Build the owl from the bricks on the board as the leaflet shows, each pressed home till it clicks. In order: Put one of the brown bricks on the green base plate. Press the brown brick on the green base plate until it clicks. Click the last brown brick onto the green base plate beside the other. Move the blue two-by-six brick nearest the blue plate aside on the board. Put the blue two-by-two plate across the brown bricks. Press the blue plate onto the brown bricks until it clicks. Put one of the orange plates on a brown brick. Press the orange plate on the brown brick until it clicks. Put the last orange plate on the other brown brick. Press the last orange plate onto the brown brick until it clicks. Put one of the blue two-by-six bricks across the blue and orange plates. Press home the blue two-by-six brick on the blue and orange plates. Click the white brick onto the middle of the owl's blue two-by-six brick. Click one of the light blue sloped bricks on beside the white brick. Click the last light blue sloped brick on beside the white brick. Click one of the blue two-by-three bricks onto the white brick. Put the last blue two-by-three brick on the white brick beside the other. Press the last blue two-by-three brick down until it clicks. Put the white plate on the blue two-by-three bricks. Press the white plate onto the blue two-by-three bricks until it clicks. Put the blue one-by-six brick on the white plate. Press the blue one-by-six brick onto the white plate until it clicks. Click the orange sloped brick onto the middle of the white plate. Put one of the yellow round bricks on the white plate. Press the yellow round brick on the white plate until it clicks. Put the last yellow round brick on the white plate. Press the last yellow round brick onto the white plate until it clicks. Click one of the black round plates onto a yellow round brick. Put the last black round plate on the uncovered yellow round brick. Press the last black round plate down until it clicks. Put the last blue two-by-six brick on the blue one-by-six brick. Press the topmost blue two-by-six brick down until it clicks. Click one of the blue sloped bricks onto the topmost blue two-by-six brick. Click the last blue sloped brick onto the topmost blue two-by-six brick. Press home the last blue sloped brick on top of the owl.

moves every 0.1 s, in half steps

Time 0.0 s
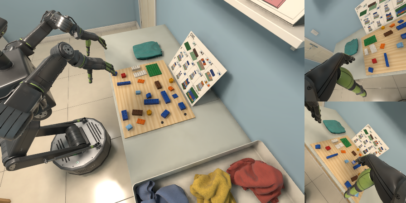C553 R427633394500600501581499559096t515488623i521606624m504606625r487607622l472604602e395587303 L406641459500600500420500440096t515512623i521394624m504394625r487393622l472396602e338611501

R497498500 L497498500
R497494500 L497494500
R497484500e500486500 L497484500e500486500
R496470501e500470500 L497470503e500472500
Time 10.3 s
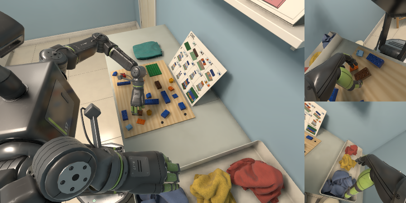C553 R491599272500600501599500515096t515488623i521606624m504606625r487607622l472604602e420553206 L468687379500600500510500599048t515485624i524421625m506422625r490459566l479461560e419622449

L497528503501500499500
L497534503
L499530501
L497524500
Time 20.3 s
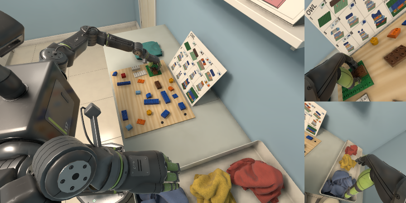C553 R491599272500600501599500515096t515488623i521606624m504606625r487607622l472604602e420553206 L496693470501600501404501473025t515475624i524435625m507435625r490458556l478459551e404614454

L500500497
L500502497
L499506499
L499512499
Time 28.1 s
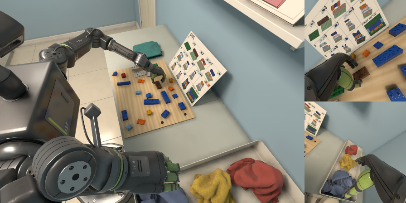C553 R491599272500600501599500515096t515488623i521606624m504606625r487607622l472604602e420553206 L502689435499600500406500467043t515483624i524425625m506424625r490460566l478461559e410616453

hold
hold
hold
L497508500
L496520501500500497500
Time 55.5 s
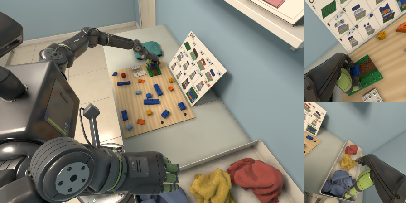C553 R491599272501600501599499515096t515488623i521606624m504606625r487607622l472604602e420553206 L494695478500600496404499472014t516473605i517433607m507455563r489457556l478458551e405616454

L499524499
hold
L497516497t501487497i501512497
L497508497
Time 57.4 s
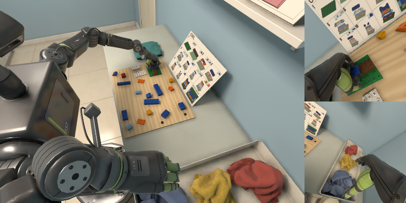C553 R491599272500600501599499515096t515488623i521606624m504606625r487607622l472604602e420553206 L494695478500600496404499472015t517474606i518432608m507455563r489457556l478458551e405616454

L499500499499500501500t499503500i500498500
Lt499504500i500496499
L499500499t498510502i499489500m500501503r500501502l500501502
Lt499514511i497480514m500502507r501503504l500501503
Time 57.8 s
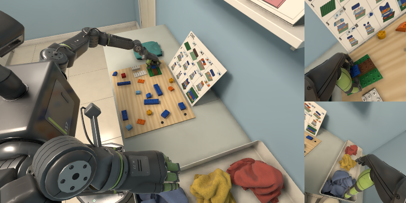C553 R491599272500600501599500515096t515488623i521606624m504606625r487607622l472604602e420553206 L494696478499600495404498472027t515482608i517424609m507456564r490458557l478459552e405616454

Lt499516516i498484517m500502507r500502506l501502506
Lt502513514m500500507r500501504l501501503
L497500497501500501500t501507507i500497505m500500505
Lt501502502i500494502r500500502l500500502
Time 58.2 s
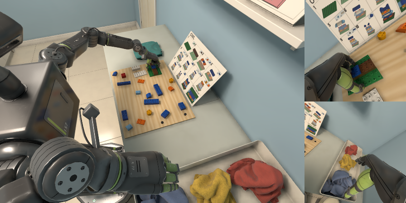C553 R490599272501600501599499515096t515488623i521606624m504606625r487607622l472604602e420553206 L494695478500600496404499472047t516497624i515414625m507457573r490460562l478460556e405616454

Lt501501500i501493501
Lt501501500i501493500r500500502
L499490499t498501500r500500502l500500502
L499470499i500495500r500500502
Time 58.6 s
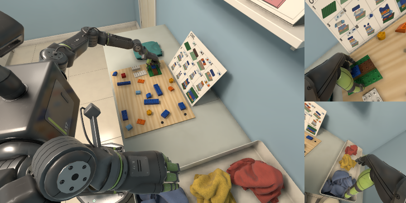C553 R491599272500600501599500515096t515488623i521606624m504606625r487607622l472604602e420553206 L494694478500600496404498472051t516498624i516406626m507457574r490460565l478460559e404615454

L500454500500500500500i499499500l501500501
L501446499i500502500r500500501l501501501
L514454500504500493500i500503499
L537470504510500482500
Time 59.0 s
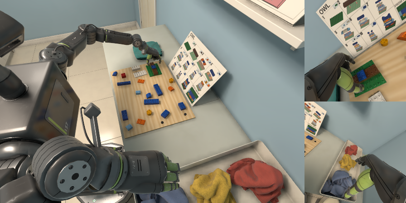C553 R491599272500600501599499515096t515488623i521606624m504606625r487607622l472604602e420553206 L496684479504600498404503472050t515497624i515408625m507457574r490460566l479461560e402612455

L545488504512502478500i500501500
L542498504510502479500
L527500505507500485500
L511498500
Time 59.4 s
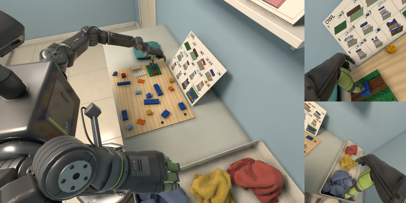C553 R491599272500600501599500515096t515488623i521606624m504606625r487607622l472604602e420553206 L505684480516599504405517473050t515498624i515409626m507457574r490460566l479461560e405614454

hold
hold
L497500500
L497508500
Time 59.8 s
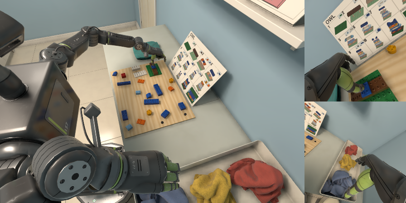C553 R491599272500600501599499515096t515488623i521606624m504606625r487607622l472604602e420553206 L505684480517598505405518473050t515498624i515409626m507457574r490460566l479461560e405615454

L497516500
L499522499
L500522497
L497526497
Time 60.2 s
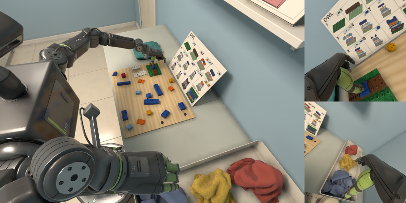C553 R491599272501600501599499515096t515488623i521606624m504606625r487607622l472604602e420553206 L505687480517598504405518473051t514499624i515409626m507457574r490460566l479461560e407616453

L497528497
L496536499t502499501
L497542500
Lt503498501
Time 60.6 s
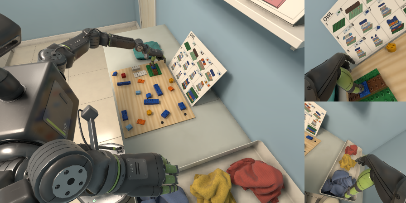C553 R490599271501600501599499515096t515488623i521606624m504606625r487607622l472604602e420553206 L505687480517599504405517473051t513499624i515409626m507457574r490460566l479461560e408617453

L496540499
L496526499
L497510500
L500502500t504500501
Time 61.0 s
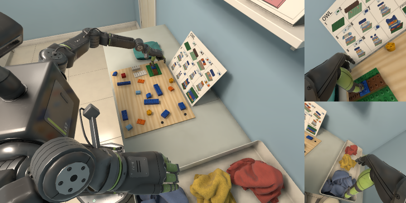C553 R491599272500600501599499515096t515488623i521606624m504606625r487607622l472604602e420553206 L505687480515599504405515473049t514497624i515409626m507457574r490460566l479461560e407616453

L500496500
L497488497t503500501
L497480497t502500500
L499482499t500501500
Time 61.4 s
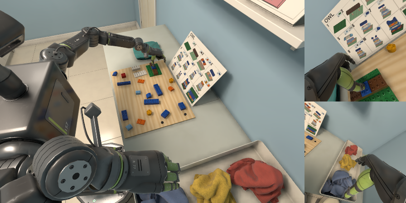C553 R491599272500600501599500515096t515488623i521606624m504606625r487607622l472604602e420553206 L505686480516599504405517473049t517497625i515409626m507457574r490460566l479461560e405615454

Lt498501499
hold
hold
L496488487500502500500t499498499i499503497
L492480472t500493495i500511485
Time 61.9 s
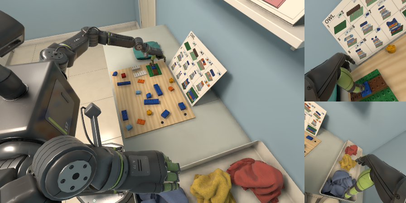C553 R491599272500600501599500515096t515488623i521606624m504606625r487607622l472604602e420553206 L505684479517598504405517474049t515497624i515410625m507457574r490460566l479461560e405615454

L485480447501504501500t500489487i500510485
L479488423500508503500t501490492i500502500
L474494406499512504500t500492496i501505501m500500498r500500498l500500498
L471496395499514504500t500499494i501501495m500500501r501500500l500500499
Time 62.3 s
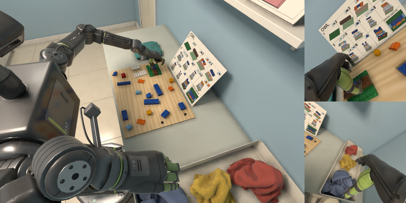C553 R491599272500600501599500515096t515488623i521606624m504606625r487607622l472604602e420553206 L501682467516599504404516478033t516486615i515418617m507457574r490460566l479461560e399612456

L470498390499514504500t500497496i501505496m499500500r500500499
L471500392499514504500t500492496i501507498m500500498r500500497l500499498e489490503
L471502392499516504500t499501500i499500499m500499500r500500501l500500501
L471502392500516506500t500498500i500502498m500500499r500500499l501500499
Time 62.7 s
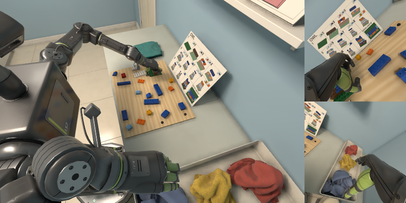C553 R491599272500600501599500515096t515488623i521606624m504606625r487607622l472604602e420553206 L494682440513599502401513490023t515480610i516427612m506457572r490460564l478461558e396610456

L470506390498514507500t500506499i499494498m500500502r500500502l501500502
L471506392499514504500t500501499i500499500m500500501l500500501
L471506392499514504500t500505500i500496500m500500502
L471506392500516506500t500503499i500498499m500500501
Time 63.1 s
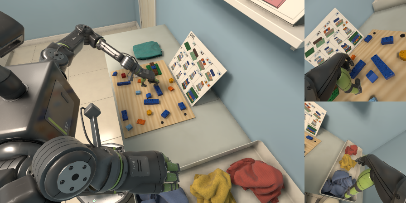C553 R491599272500600501599499515096t515488623i521606624m504606625r487607622l472604602e420553206 L488684416509600500400509501029t515484610i516423611m506457574r490460566l479461559e398613455

L470508393500516506500t500502499
L471508392500514506500
L472510393500514506500e547534483
L472512393501516504500
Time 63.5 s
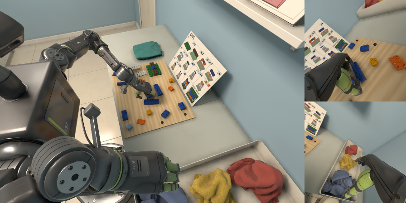C553 R491599272500600501599499515096t515488623i521606624m504606625r487607622l472604602e420553206 L482686396505600500401505511032t515486609i516421609m506457574r490460566l478461559e406621452

L472514396501516504500
L472516402500514506500
L478516416500512503500
L480516433500512503500
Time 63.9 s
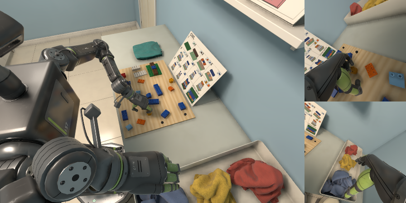C553 R491599272500600501599500515096t515488623i521606624m504606625r487607622l472604602e420552206 L476690372502600500403502523032t515486609i516421609m506457574r490460566l478461559e417631445

L487516454500508503500e529522478
L491516473500504503500
L495510489
L497502497
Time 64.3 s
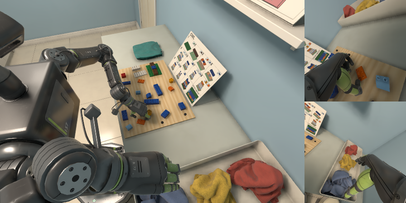C553 R491599272500600501599500515096t515488623i521606624m504606625r487607622l472604602e420553206 L474693364500600500404500527032t515486609i516421609m506457574r490460566l478461559e421635442

hold
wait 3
L500500503
hold
hold
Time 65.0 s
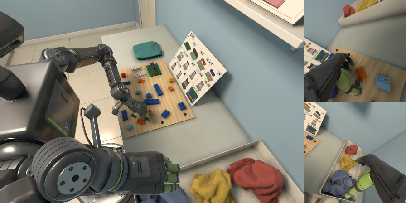C553 R491599272500600501599499515096t515488623i521606624m504606625r487607622l472604602e420553206 L474693365500600500404500527032t515486609i516421609m506457574r490460566l478461559e421635442

hold
L497512500
L499526499
L499530499501502499500
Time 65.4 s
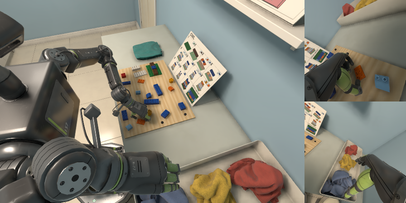C553 R491599272500600501599499515096t515488623i521606624m504606625r487607622l472604602e420553206 L474697364500600500404500527032t515486609i516421609m506457574r490460566l478461559e421636441

L499526499
L500522500
L499518501
L499512501
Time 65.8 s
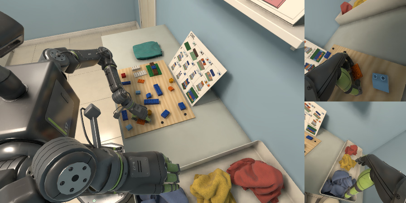C553 R491599272500600501599499515096t515488623i521606624m504606625r487607622l472604602e420553206 L475702364500600500404500527032t515486608i516421609m506457574r490460566l478461559e420639440

L499508501
L499508501
hold
Li500500501
L499508501
Lt501496499i501505499
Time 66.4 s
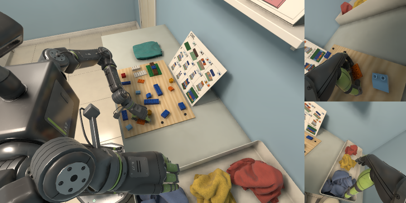C553 R491599272500600501599499515096t515488623i521606624m504606625r487607622l472604602e420553206 L475702364501600500404501527032t515486608i516421609m506457574r490460566l478461559e420639440

Lt501495499
hold
Li500501500
Li500505499m500500499
Lt501492499i501509497m500500497r500500497l501500497
Lt501488498i502512496
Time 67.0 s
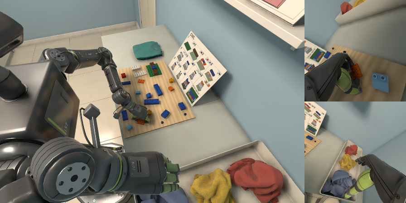C553 R491599272500600501599499515096t515488623i521606624m504606625r487607622l472604602e420553206 L474702364501600500404500527027t516483607i516425607m506457573r490460565l479461559e420639440

Lm500500497r500500497
L499502501t501487497i502512496m500500497r500500497l501500498
L499486501m500500497l501500498
L500468506500498500500m500500497r500500497l500500498
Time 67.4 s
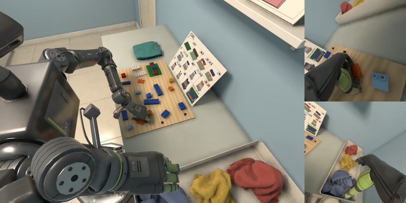C553 R491599272500600501599499515096t515488623i521606624m504606625r487607622l472604602e420553206 L474701364500600501404500527026t516482607i517425607m506456569r490460561l479461555e420639440

L504452524500496500500i502513496m500500497r500500497l500500498
L509448547500494500500
L511456572500490500500m500500497r500499498l500499498e469444540
L515466591500488500500e457440542
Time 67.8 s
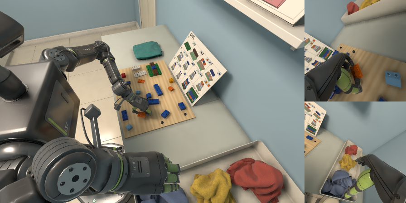C553 R491599272500600501599500515096t515488623i521606624m504606625r487607622l472604602e420553206 L476691374500600501403500522026t516482607i517425608m506456566r491460558l479460553e416630446

L518476599500486500500e450444537
L521482602500486500500m500499498r499499499l500499499
L519486604500486500500
L519490604500484500500
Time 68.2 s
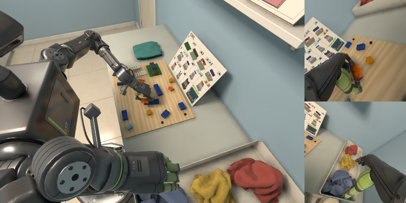C553 R491599272500600501599499515096t515488623i521606624m504606625r487607622l472604602e420553206 L481687397500600500401500512026t516482607i517425608m506456563r490459557l478459552e405619453

L521494602500484500500r500499499l500499499
L519496601500486500500
L518498602501486499500
L519500604501484499500
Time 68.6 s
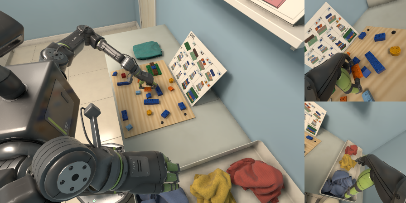C553 R491599272500600501599499515096t515488623i521606624m504606625r487607622l472604602e420553206 L485687419500600500400500500026t516482607i517425608m506455563r490458556l478458551e398613455

L521502602500484500500
L519502601500486500500
L519504601501486499500
L519504601501486499500
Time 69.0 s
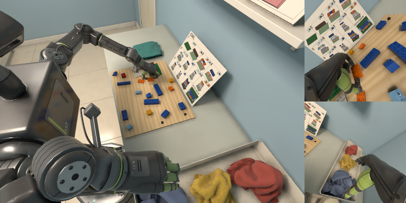C553 R491599272500600501599499515096t515488623i521606624m504606625r487607622l472604602e420553206 L489688442500600500401500489026t516482607i517425608m506455563r490458556l478458551e396611456

L518506597500484500500
L518508591500484500500
L514508578501486499500e520504498
L510506562501488499500e518498499
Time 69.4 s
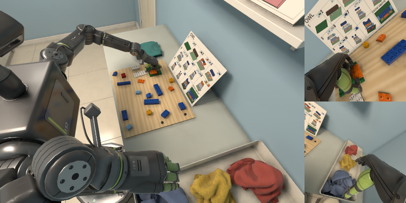C553 R491599272500600501599499515096t515488623i521606624m504606625r487607622l472604602e420552206 L493689460500600500402500479026t516482607i517425608m506455563r490458556l478458551e400612455

L508506543501492499500e514504497
L504506527
L501502513500498500500
hold
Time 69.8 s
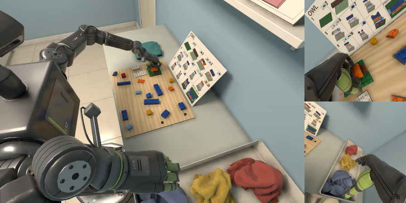C553 R491599272500600501599499515096t515488623i521606624m504606625r487607622l472604602e420553206 L495691469500600500403500474026t516482607i517425608m506455563r490458556l478458551e402613455

hold
hold
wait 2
L497496497
hold
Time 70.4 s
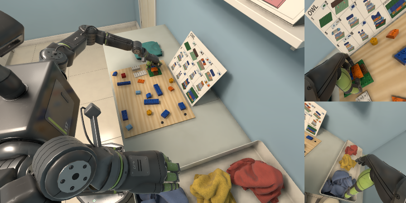C553 R491599272500600501599500515096t515488623i521606624m504606625r487607622l472604602e420553206 L495691469500600500403500474026t516482607i517425608m506455563r490458556l478458551e402613455

hold
hold
L497502500490500498500
L497504503480502497500
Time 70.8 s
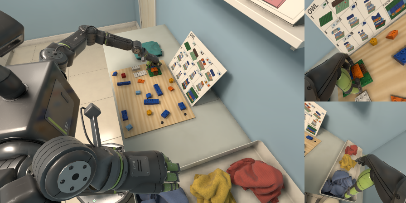C553 R491599272500600501599500515096t515488623i521606624m504606625r487607622l472604602e420553206 L494692469501600495403499474026t516482607i517425608m506455563r490458556l478458551e402613455

L496504504480502497500
L497504503486500497500
L497504500493500498500
L500502500
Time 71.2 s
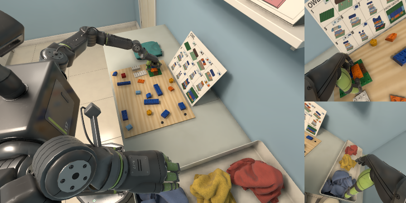C553 R491599272500600501599500515096t515488623i521606624m504606625r487607622l472604602e420553206 L494693470503599486403499475026t516482607i517425608m506455563r490458556l478458551e402615454

L499500499
hold
hold
L497498500499500499500
hold
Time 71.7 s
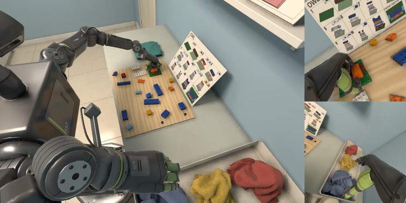C553 R491599272500600501599500515096t515488623i521606624m504606625r487607622l472604602e420553206 L494693470503599485403499475026t516482607i517425608m506455563r490458556l478458551e403615454

L499498501
hold
L499500499
L499502499
